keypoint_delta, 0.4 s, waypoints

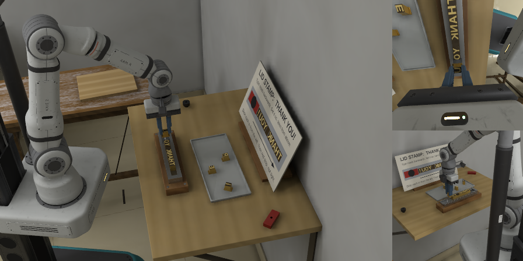R -161 1149 1378, 0 100 0, -98 0 -19, 17. Camera 1242, -3 64 77, 100 5 0

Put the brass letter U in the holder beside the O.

R499517499484499498517499504
